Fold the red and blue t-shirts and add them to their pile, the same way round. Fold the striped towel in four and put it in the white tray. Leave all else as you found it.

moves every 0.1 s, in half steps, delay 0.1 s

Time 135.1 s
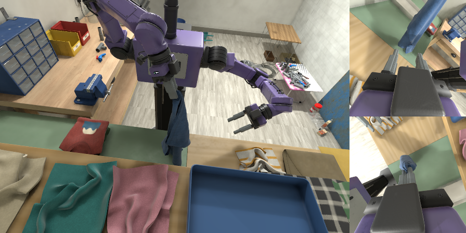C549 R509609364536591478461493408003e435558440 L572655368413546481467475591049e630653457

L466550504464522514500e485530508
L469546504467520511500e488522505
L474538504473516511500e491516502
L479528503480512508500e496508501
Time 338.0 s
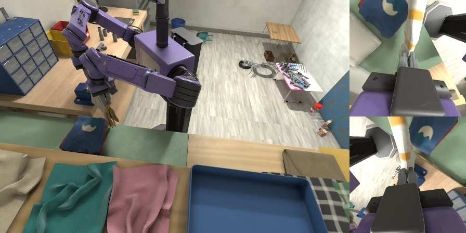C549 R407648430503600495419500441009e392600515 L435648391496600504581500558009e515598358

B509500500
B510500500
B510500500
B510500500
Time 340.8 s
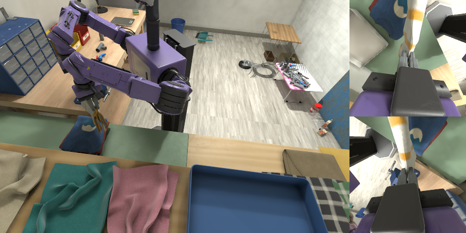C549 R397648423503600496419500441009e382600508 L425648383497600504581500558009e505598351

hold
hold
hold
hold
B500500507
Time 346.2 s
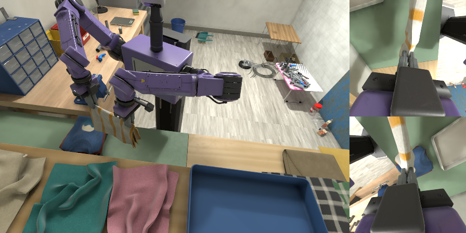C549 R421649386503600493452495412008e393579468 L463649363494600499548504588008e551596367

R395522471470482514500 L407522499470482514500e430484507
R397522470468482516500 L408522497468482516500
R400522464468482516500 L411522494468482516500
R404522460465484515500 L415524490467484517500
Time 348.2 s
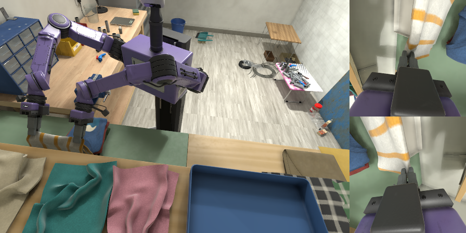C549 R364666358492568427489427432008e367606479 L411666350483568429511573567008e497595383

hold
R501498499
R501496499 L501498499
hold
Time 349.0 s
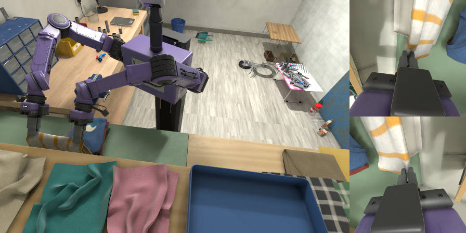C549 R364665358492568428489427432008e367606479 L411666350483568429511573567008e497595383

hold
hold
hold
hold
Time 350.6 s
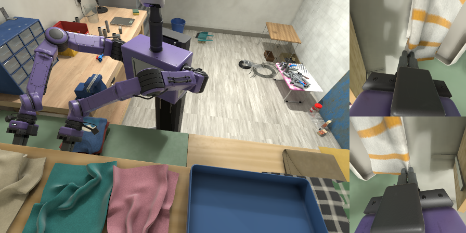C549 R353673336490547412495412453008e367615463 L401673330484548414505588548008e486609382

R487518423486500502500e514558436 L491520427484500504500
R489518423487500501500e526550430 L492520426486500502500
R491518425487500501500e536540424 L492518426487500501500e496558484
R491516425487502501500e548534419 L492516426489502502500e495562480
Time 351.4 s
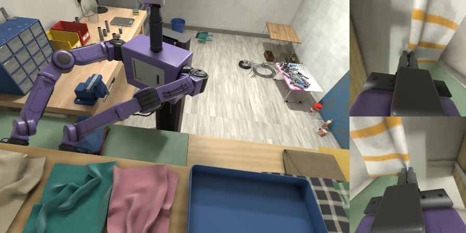C549 R350680311490535407496406466008e378629438 L398679305483534408503594534008e483628378

R497500476 L497502479
R499498487496500501500
hold
hold
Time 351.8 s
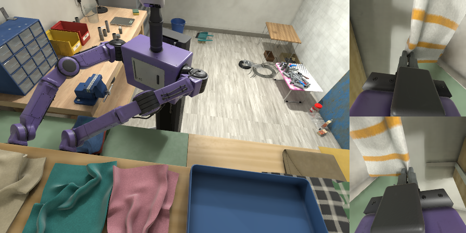C549 R349680307490532406496405468008e383633432 L398680302483533407503594533008e481633379

hold
hold
hold
hold
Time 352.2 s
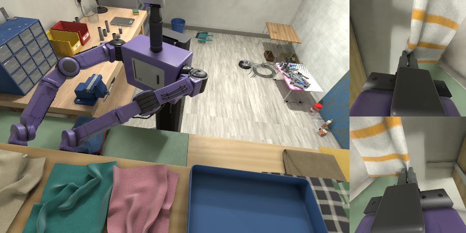C549 R349680307490532406497405468008e384634432 L398680302483533407503594533008e481633379

hold
hold
R500498500
hold
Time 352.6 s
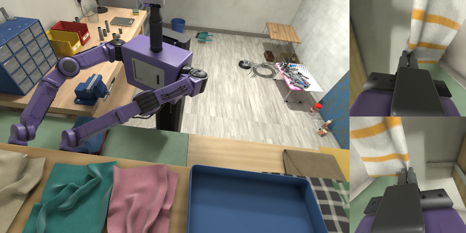C549 R349680307490532406497405468008e384634432 L398680302483533407503594533008e481633379

hold
hold
hold
hold
hold
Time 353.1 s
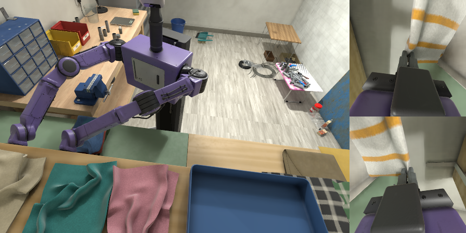C549 R349680307490532406497405468008e384634432 L398680302483533407503594533008e481633379

hold
hold
hold
hold
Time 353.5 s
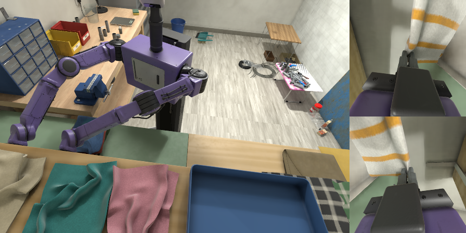C549 R349680307490532406497405468008e384634432 L398680302483533407503594533008e481633379

hold
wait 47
R500508497 L500508497
R500518494 L500518494
R500532494 L499532493
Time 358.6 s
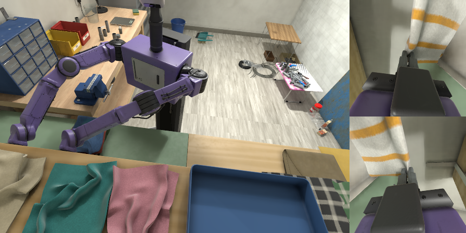C549 R349680307490532406497405468008e384634432 L398680301483533407503594533008e481633379

R499536493 L499538493
R499540496500502500500 L499540496
R500536500501502499500 L500534500
R501532513504502499500 L501530513504500499500
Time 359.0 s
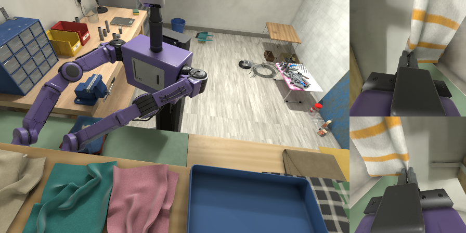C549 R349686306490532406497405468008e386639430 L397687300483533407503594533008e480639380

R503530527510500499500 L504530529509500498500
R504526543513500499500 L507526543514500498500
R507524553517500498500 L507524553514500498500
R509522554519500497500 L507524556520500498500
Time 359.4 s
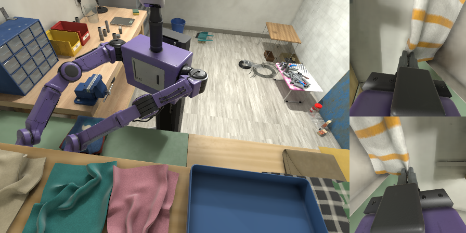C549 R349692309489537408496407463008e383638432 L398692304483537409504593537008e480639380

R510524553521498497500 L506526554521500497500e512480486
R509524549523498498500 L506524546523500498500e513484485
R507524543523500498500 L507524540521500497500
R504520534520500498500 L504518531519500497500
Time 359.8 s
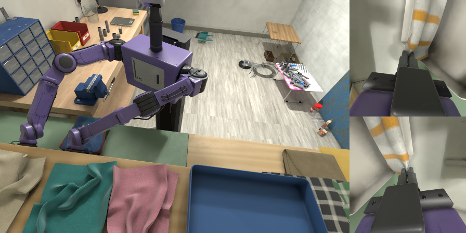C549 R351696318491547412495412453008e379630436 L399696313483547413505588547008e482634378

R502514528514500498500 L503512524514500498500
L502506514
hold
R503500503503500500500 L500500503503500500500
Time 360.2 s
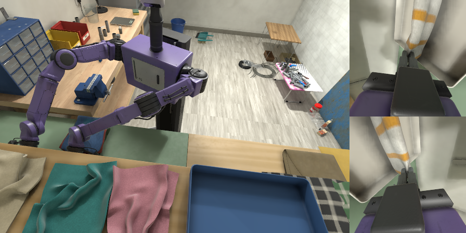C549 R351699323491555417494416446007e382624435 L399699318484555418506584554008e483633377

R501500501
hold
hold
hold
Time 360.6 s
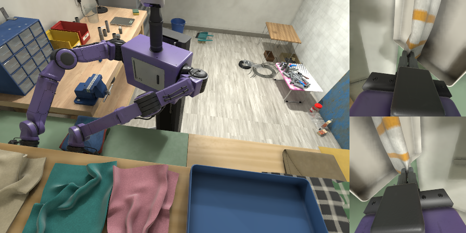C549 R351699323491556417494417445007e382623435 L399699318484555418506583555008e483633377

R503502506507500499500 L501502507506500500500
R505506514511500498500 L504506516511500498500
R505510523517500498500 L503510524517500498500
R506516530520500498500 L504516529521500497500
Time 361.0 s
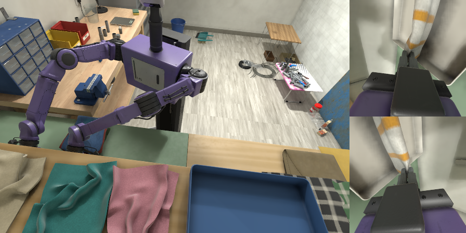C549 R351699324491558419493418443007e385622434 L399699319484557420506582557008e483632377

R501522531524500500500 L504520531524498497500
R503526530526500498500 L504526529524498497500
R502530526526500498500 L504530526524500497500
R502532523524500497500 L503532521523500498500
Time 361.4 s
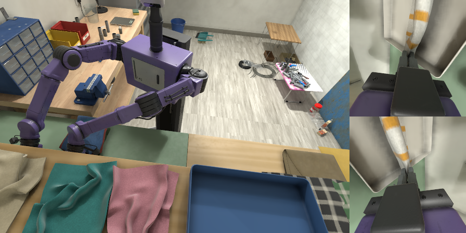C549 R352702329492568427493426433007e392618429 L400702324486567428507574567008e484632376

R503538521523502498500 L502538520523500498500
R503542519521502497500 L502542517523500498500
R502544514520500498500 L502546514520500498500
R501544510520500498500 L502544511520500498500
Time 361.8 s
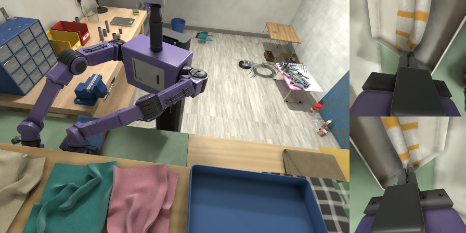C549 R352709333493577436491436424007e398621425 L400709327486577437508564576007e484635375

R501540507518500499500 L501540507517500498500
R501536504516500499500 L501534504516500499500
R500530503513500499500 L501532504514500498500
R500528503513500499500 L501526501513500499500
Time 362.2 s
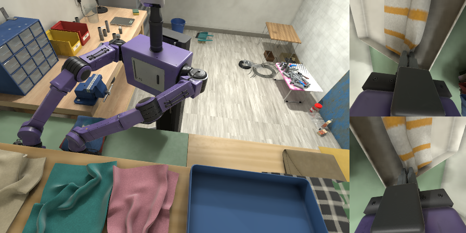C549 R352716334494583445491444417007e401628421 L401716329487583446509556583007e484640375

R501522501510500499500 L500522500510500499500
R503516500508500500500 L499514499507500499500
L500508500
R500504500503500500500
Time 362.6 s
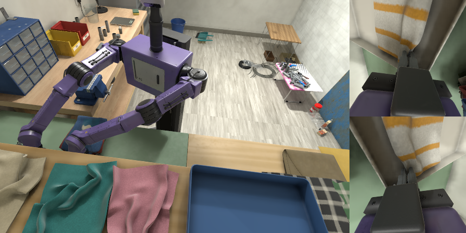C549 R353720334494587450491450414007e402634420 L400720329488586451509550586007e483644377

hold
hold
hold
R500500500500500500519 L500502500500500500519
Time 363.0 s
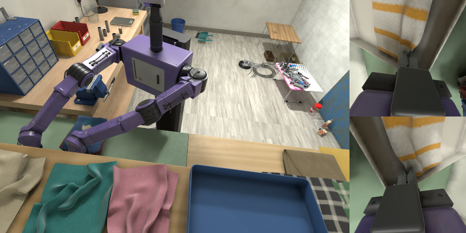C549 R352720334494587451491450414007e402634420 L401720329488586451509550586007e483644377

hold
hold
R500500500
hold
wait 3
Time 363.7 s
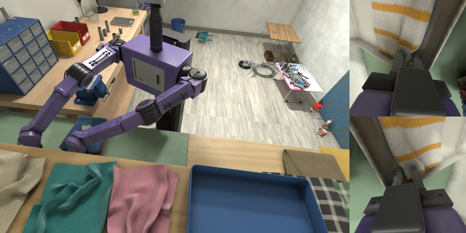C549 R352720334494587451491450414026e402634420 L401720329488586451509550586026e483644377

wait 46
R501496501 L501496501e506502495
R501492504 L501490504
R500482508 L502482509
R501474513 L502474514
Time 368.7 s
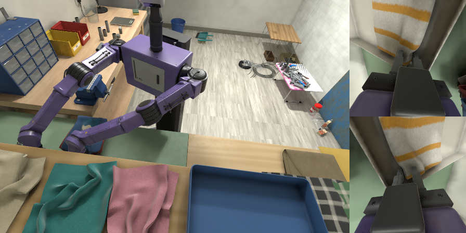C549 R353719335494587451491450414026e402633420 L401719329488586451509550586026e484644376

R502466517499500499500 L502466517
R503460519 L503460519
R503456521e502444511 L503454519
R502450523500500500505 L503450521501502501504
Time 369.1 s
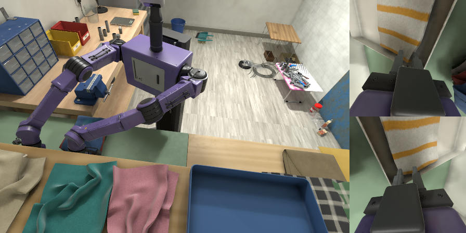C549 R353714337495586450490450414026e403626421 L401714332488586451509550586026e485639374

R502442526 L504442526
R502432528501500499503 L506432527500500500504
R503424530 L507426531e516450494
R503422533500500500500 L509422530
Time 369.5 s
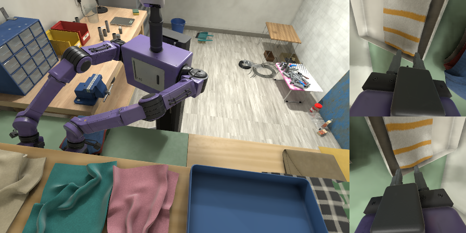C549 R353703342495586450490450414034e404616423 L402703336487586451509550586034e488631372

R503422533497500500500 L509422530497500500500
R503422533494500500505 L509422530494500500504
R503426530493498501500e507434537 L510426529492500500500
R502434528493498501500 L509434527492500500500e513456505
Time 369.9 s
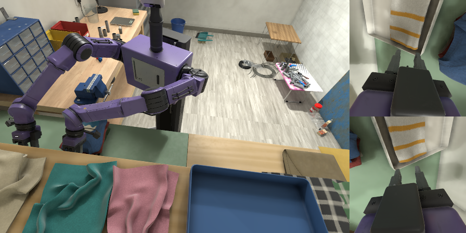C549 R353690347494585448490448415039e407604428 L403690342487585449509552585038e491621372

R502446523493500501500 L507446523493500501500
R502460517494500500500 L506460516
R501476510 L505476509497500500500
hold
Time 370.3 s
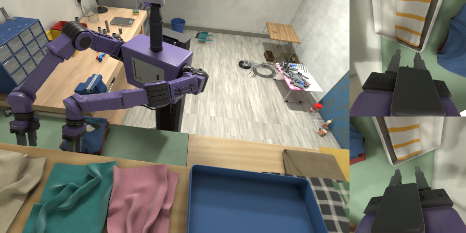C549 R354681351494583445491444417039e408594433 L404681346486583446509555583038e493614373

hold
hold
hold
hold
R505490509500500500506 L510490508500500500507
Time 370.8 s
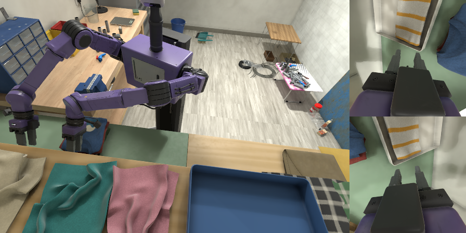C549 R353680352494583444491444418039e408593434 L405680346487583446509556583038e493613373

R510478520501502499515 L518478516500500497516
R515464535 L528464528502502496500
R521454546504504499510 L538454539503502494509
R523448552 L545448543502502493500e533458500
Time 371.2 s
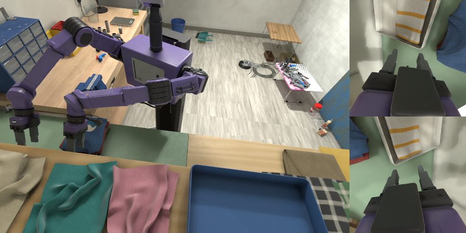C549 R355677354494583445490445417054e410590436 L407677348488583446510555583054e495610373

R524446554504504499509 L548446543503502492510
R526448552504504496500 L545448543503502492500
R524448554504504496510 L545448543503502492509
R524448554504502496500 L545448543503502492500
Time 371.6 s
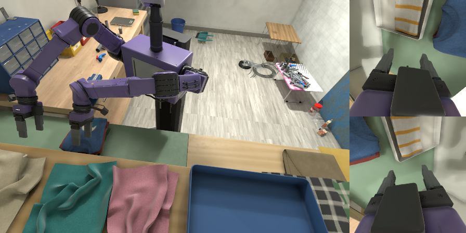C549 R359667364494584447487447417083e419581444 L415667356490585448514553583082e502600374

R524448554506502497507 L545448543503502492508e534462510
R523450549506502497500e539472537 L543450542503502492500e532466509
R522454545504502499504 L539456537503502492503
R517464536503502497500 L531464528
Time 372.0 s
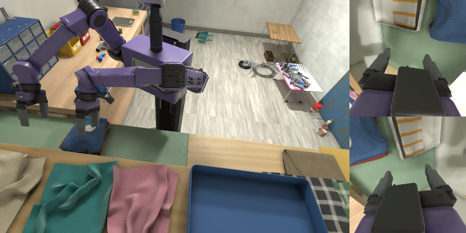C549 R363659372494586449485449416090e425577448 L422659363492586449517552584090e507595375

R511474527 L523472522
R506484516 L515484513
L505494506501500499500
L501498501
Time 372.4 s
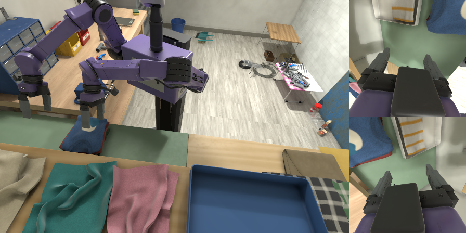C549 R365654378494586450484449415094e429574453 L427654367494586450519551584093e510591377

hold
L500500500
hold
R501500501
